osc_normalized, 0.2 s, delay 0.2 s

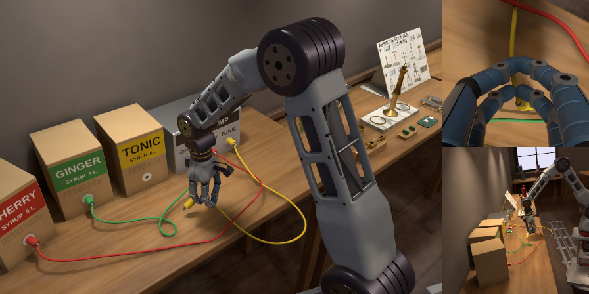R 466 -436 950, -6 6 -100, 71 70 0, 0, tips 18 -1 147, 18 7 148, -18 8 148, -18 -7 148. Base. Camera 659 304 1682, -24 -77 -58, -95 30 0

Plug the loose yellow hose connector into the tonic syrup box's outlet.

[-0.012, 0.004, -0.103, 0.000, 0.000, 0.000, 1.00, 0.000, 0.000, 0.000, 0.000, 0.000, 0.000, 0.000, 0.000, 0.000, 0.000, 0.000, 0.000, 0.000, 0.000, 0.000]
